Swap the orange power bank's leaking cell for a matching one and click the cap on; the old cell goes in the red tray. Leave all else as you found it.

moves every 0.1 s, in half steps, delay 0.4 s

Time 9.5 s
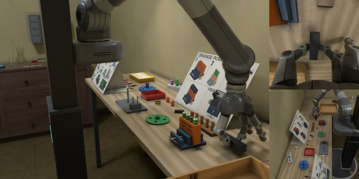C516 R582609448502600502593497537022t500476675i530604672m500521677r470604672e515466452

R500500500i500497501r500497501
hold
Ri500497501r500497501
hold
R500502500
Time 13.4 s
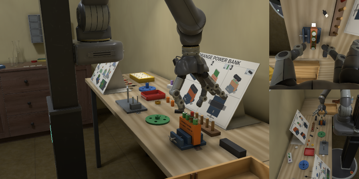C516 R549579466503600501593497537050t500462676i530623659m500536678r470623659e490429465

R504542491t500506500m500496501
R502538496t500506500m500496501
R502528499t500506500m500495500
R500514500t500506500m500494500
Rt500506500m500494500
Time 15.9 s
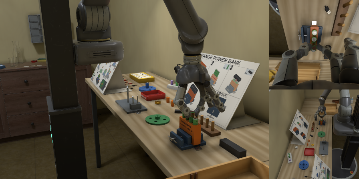C516 R550585463503600501593497537012t500482676i530602673m500517678r470604673e494434462

R497478592501472502500
R498494605501468502500i500497501r500495502
R496498609503468501500i500497501
R495500608502470499500e520492528
R495500608500470500500e524496527
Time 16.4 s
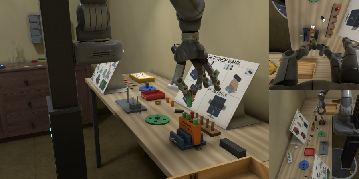C516 R549568473503600501589497545012t500482676i530598675m500517678r470599674e485423471

R495500608501470502500e529496531
R493500609503468501500e530496533
R491500608502468499500e530498533
R487500606500470500500e533500533
R487500606500470500500
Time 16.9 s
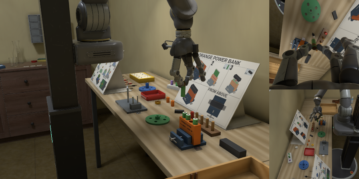C516 R548567503502600502572497570012t500482676i530595676m500517678r470595676e490419481

R484500605503468501500
R480500606503468501500
R477500605502470499500
R475500606500470500500
R474500604501468502500e539516539
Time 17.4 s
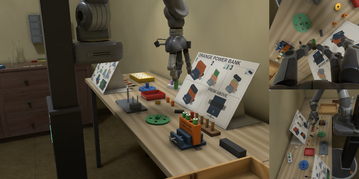C516 R545567533502600502547497588012t500482676i530595676m500517678r470595676e500418491

R470500602503468501500e539518539
R469498600503470501500e537516547
R466498602502468499500e536518553
R464500604500468500500
R466500602501470502500
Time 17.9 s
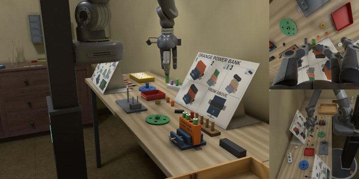C516 R538568562501600503519497598012t500482676i530595676m500517678r470595676e510421504

R466504600503470501500
R468520591502468499500
R471538580500470500500
R482556557501482502500e540550562
R489566531e534548550
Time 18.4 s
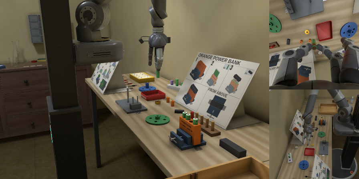C516 R529568591499600503489497599012t500482676i530595676m500517678r470595676e520426520

R495556510503500498500e523534535
R499538503e513520520
R502520499e505510508
R501508497
hold
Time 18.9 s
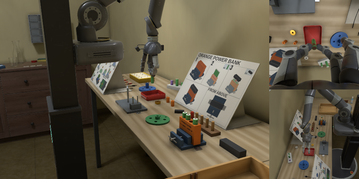C516 R523581607498600502472497596012t500482676i530595676m500517678r470595676e531438538

R500500500
hold
hold
R500514500
R499530498
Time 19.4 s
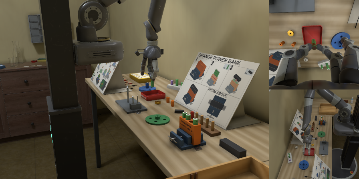C516 R523585607499600503472497596012t500482676i530595676m500517678r470595676e532441541

R500542500
R500546500
R499540498
R499530498
R502522499
R500518500
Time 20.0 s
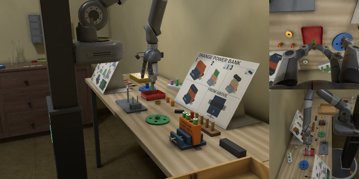C516 R524592607499600503472497596012t500482676i530595676m500517678r470595676e534445545

R500510500
hold
R500500500
hold
Rt500511496m500482493
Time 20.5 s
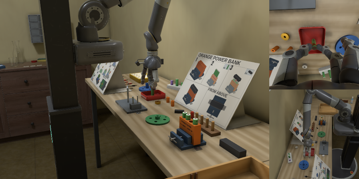C516 R523600607499600503472497596012t500482676i530595676m500517678r470595676e537450549

R500500500t500504499m500494498
Rt500499500m500501500
R500502500t500498500m500502500
Rt500497500m500503500
R500500500t500496500m500503500
Rt500491500i500514493m500508500r500514493
Ri500520489r500520489
Rt500495500i500522486r500522486
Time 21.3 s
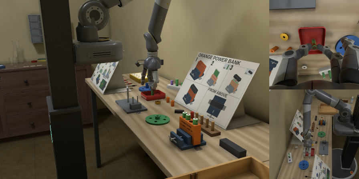C516 R524601607499600503472496596016t500480676i530595676m500519679r470595676e537450550

Ri500515489r500515489
R500486500i500511492r500510492
R500468500r500506495
R507450507i500504497r500504497
R515440516i500502498e491474470
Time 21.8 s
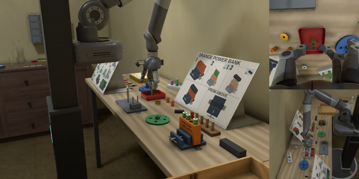C516 R524601607499600503472496596032t500472676i530613666m500527679r470613666e537450550

R537452536501500497500r500501499e498490485
R557476556501500494500e503510512
R566492570502500492500e508524528
R568498573502500492500i500503497r500503497
R568500570504500491500i500503497
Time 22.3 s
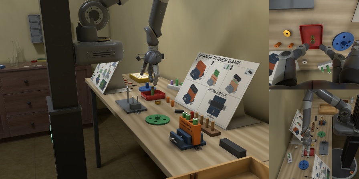C516 R525591609500600504472496596033t500471676i530625657m500528679r470625657e534445545

R570500569504500491500i500503497
R570500572504500491500i500503497
R568500570504500491500i500503497
R561500563502500492500i500503497e505538535
R554502555503500493500i500503497
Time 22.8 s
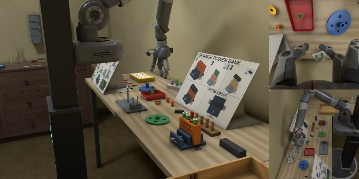C516 R543587627506600505472497596033t500471676i530619662m500528679r470622660e536451552

R541504542503500493500
R525506529503500493500i500505496
R514504515i500506495
R507502507i500505496
Ri500505496
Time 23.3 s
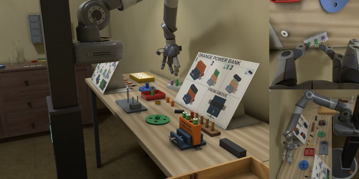C516 R561588645512599507472497596033t500471676i530616664m500528679r470622659e538461562

Ri500505496
Ri500505496
hold
R502500499
R502510499
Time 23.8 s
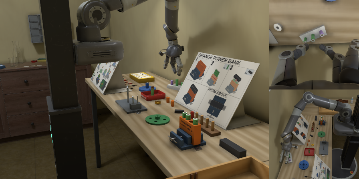C516 R565589650515599508472497596033t500471676i530620661m500528679r470622659e538464565

R501524497i500502498
R498536497
R499544498
R499540498i500503497
R499530498
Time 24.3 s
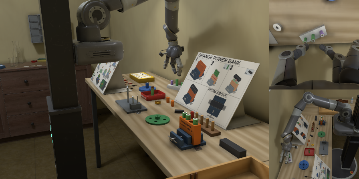C516 R565590649515599508472497596033t500471676i530623659m500528679r470622659e538464565

R500516500
hold
hold
R500500500t500502500i500502498m500497500r500503498
R500502500t500506500m500493500
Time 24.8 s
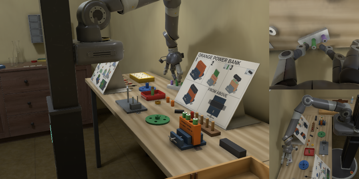C516 R565600649515599508472497596033t500471676i530622659m500528679r470622659e539470567

hold
Rt500506500m500493499
Rt500506500m500493499
Rt500506500m500494500
Rt500506500m500495500
Rt500503499m500495498r500499501
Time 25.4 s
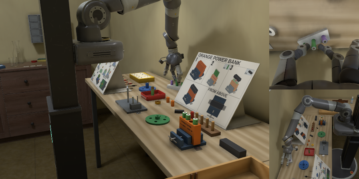C516 R565601649515599508472497596024t500475676i530621660m500522679r470624657e539471568

Rt500508496i500499500m500485493r500494505
Rt500513494i500496504m500477489r500493506
Rt500515493i500493505m500477489r500492506
Rt500515494i500493505m500477490r500492506
Ri500492506r500492506
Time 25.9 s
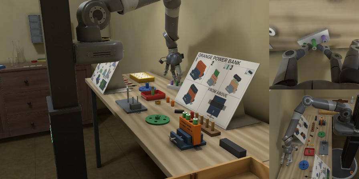C516 R565601649515598508472497596014t500480677i530621660m500518679r470624657e539471568

Ri500492505r500492505
R500496500i500493504r500492505
R500480500i500497502r500492505
R500462500i500495503r500492505e499478487
R499446498i500495503r500492504e496470483
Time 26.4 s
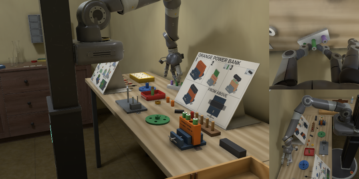C516 R565601649515599508472497596012t500481675i530612667m500516678r470613666e539471568

R499432498i500497501r500493504e491458482
R497416495i500498501r500494503e487446475
R491406487i500498501e484438467
R477416460500508500500i500496502e479428459
R462436437500518500500i500498501e474424452
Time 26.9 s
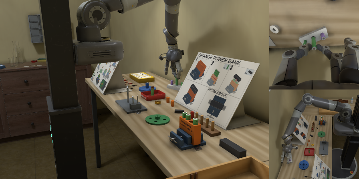C516 R565593649515598508471496596012t500481675i530602673m500516678r470601673e538466565

R451464420498524501500e473432451
R447488410498524501500i500498500r500499500e473442453
R447500406498524501500e470446457
R449500405498524501500e468448461
R452500402498526501500i500498501e467452459
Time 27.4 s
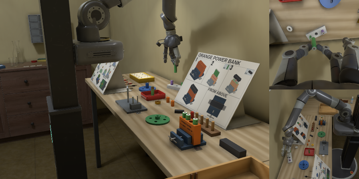C516 R560571641517598508478496597012t500481675i530599675m500516678r470595676e533448555

R457500399498526501500
R465500397498526501500
R472500397499526503500
R480500394499524503500
R487500394498524501500
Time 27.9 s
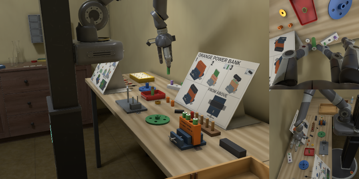C516 R546570615518598504501496600012t500481675i530596675m500516678r470594676e524432543

R494500394498524501500e468474457
R501500393498524501500e471478454
R507500391498524501500
R509500392498524501500
R512500395498524501500
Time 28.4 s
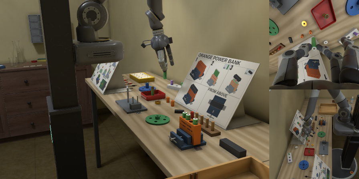C516 R539570586518598500525496597012t500481675i530595676m500516678r470594676e512420531

R513500394498524501500
R515500393500524500500
R512500393500524500500
R512500393497524499500e480496461
R511500394497524499500e484498460
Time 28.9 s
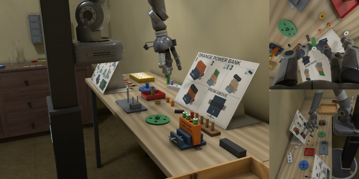C516 R540570556517598495547496588012t500481675i530595676m500516678r470594676e503415520

R511498394498524501500
R511498394498524501500
R511500394499522498500
R512498393499522498500
R512498393498524501500
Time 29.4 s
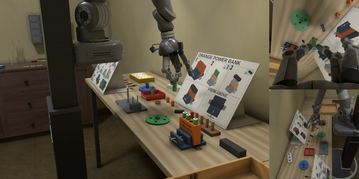C516 R544570526515598492566496575012t500481675i530595676m500516678r470594676e497413509

R511500394498524501500
R511498394497524499500e489512453
R511498394499522498500
R510500404500520500500
R509502418498516501500
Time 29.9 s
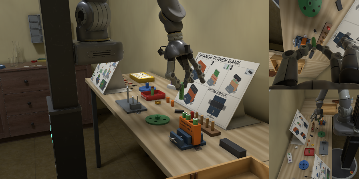C516 R547570496513599489581496559012t500481675i530595676m500516678r470594676e493414497

R507508444497512499500
R503512467499510498500
R502508485
R500504493
hold
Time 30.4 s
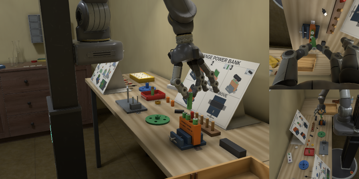C516 R549570469510599486591497542012t500481675i530595676m500516678r470594676e491418484

hold
R501506502
R502516503
R502522503
R501524502
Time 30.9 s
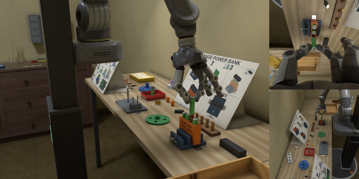C516 R550572464510598486593496537012t500481675i530595676m500516678r470594676e492420481

R498520501
R500514500
R500508500
hold
hold
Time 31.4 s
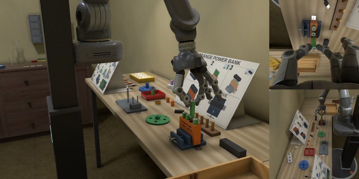C516 R550577464510598485593496538012t500481675i530595676m500516678r470594676e496422481

hold
R499500498
R499502498
R499506498
R500508500
R500508500
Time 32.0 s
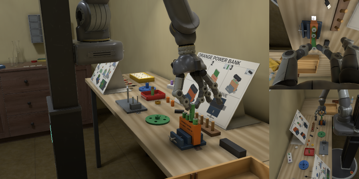C516 R550579464510598485593496538012t500481675i530595676m500516678r470594676e498423481

R500508500
hold
hold
hold
R498512501
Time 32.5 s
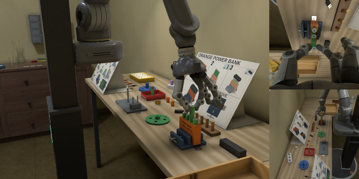C516 R550581464510598485593496538012t500481675i530595676m500516678r470594676e500424480

R498526501
R500532500e529518498
R499532498e531520500
R499528498e530518507
R498522501e524514508
hold
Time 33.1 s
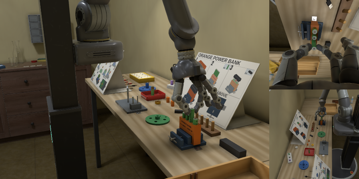C516 R550584464510598485593496538012t500481675i530595676m500516678r470594676e503426481

R498502501
hold
hold
R500504500t500507497m500488495
R500506500t500501500m500499500
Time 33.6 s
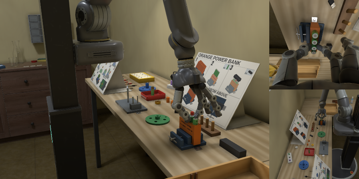C516 R549590464510598485593496537012t500481676i530595676m500516678r470594676e509430481

Rt500499500m500502500
Rt500498500m500503501
Rt500497500m500505501
Rt500492499i500509496m500510501r500509496
Rt500483499i500519490m500521501r500519490
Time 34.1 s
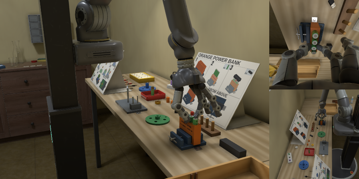C516 R549591464510598485593496538013t500480676i530595676m500516677r470594676e510430481

Rt500482500i500519489m500521501r500520488
R500498500i500514490m500514500r500516489
R500484500i500510492m500506500r500513490
R500466500i500510492m500501500r500509493
R513452494501500502500r500506495
R529446486504500502500i500504496
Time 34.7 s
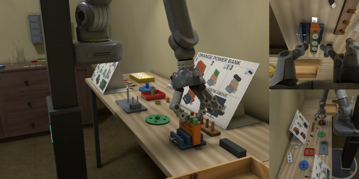C516 R549591464510598485593496538045t500465676i530611668m500534678r470610668e510430481

R556462472509500504500
R579484459512500504500i500501499
R590502455515500505500
R591512456515500505500
R581530460512500504500
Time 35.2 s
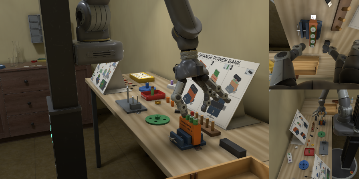C516 R552582462509599486593497537057t500459676i530624658m500540678r470624658e501426477

R568552466509500504500e542588450
R547566477506500501500
R525570487
R507556496
R501538502
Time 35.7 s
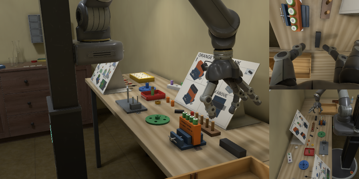C516 R575583451504600499593497537057t500459676i530625657m500540678r470624657e504442460

R499522498
R500510500
R500502500
hold
hold
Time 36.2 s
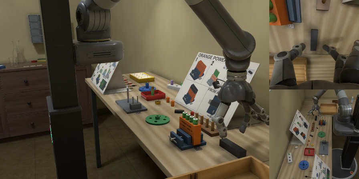C516 R582598448503600501593497537058t500459676i530625657m500540678r470624657e512458454

R500514500t500502500m500498500
R501530502t500505500m500495500
R503540501
R502544499t500505500m500495500
R500538500t500505500m500495500
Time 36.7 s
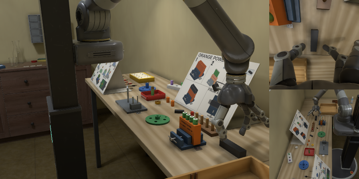C516 R582600448503600501593496537057t500459676i530625657m500540678r470624657e513458454

R498528501t500505500m500495500
R500514500t500505500m500495500
Rt500505500m500495500
Rt500505500m500495500
R498500501t500505500m500495500
